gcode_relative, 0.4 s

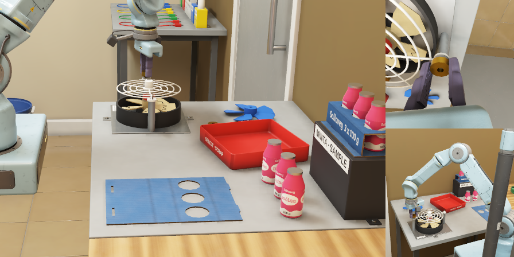R 443 365 108, -1 0 -100, -32 95 0, 25. Base. Camera 319 -1387 572, 14 93 -34, 99 -14 4

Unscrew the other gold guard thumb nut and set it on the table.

G91 G1 X-7.2 Y-8.1 Z1.4 A0.1 B-0.2 C49.0 S20.5
